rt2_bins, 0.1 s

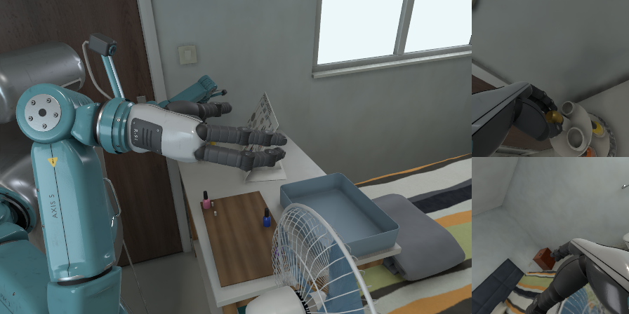R 522 -299 640, 86 48 -18, 48 -87 -6, 96, tips 15 -12 123, 21 106 124, 4 106 125. L 350 779 198, -2 2 -100, 56 -83 -3, 22, tips 15 -29 124, 24 -66 125, 6 -67 125. Base. Camera 507 -664 805, 0 87 -50, 100 -3 -5

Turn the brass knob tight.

0 128 128 128 128 128 128 0 128 128 128 128 128 128 128 128 128 127 128 127 128 128 97 238 128 128 128 128 128 128 128 128 128 128 128 128
